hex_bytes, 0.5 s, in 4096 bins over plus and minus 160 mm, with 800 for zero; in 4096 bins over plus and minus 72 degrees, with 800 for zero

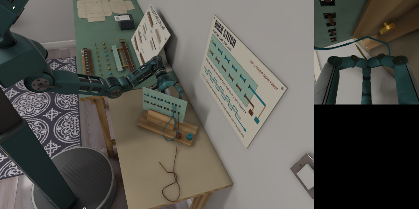R 131 786 723, 50 59 -63, 22 62 75, 1, tips 0 -7 137, 10 6 137, -7 4 137. Base. Camera 889, 3 74 67, 100 -4 0

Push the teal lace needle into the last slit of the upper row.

6C85F98B883C952582FFF800800800800800800800800800800800800
